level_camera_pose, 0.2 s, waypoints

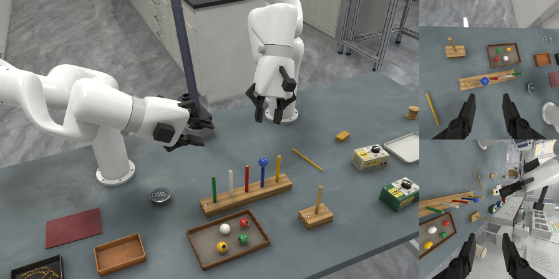R -51 506 697, 83 50 26, 48 -87 13, 44. L 130 548 820, -16 87 -48, -95 -27 -17, 45. Camera 1653, -3 61 80, 100 5 0
R487626424583550526548413513044 L533637455484587452405473483045

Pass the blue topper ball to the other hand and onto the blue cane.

done
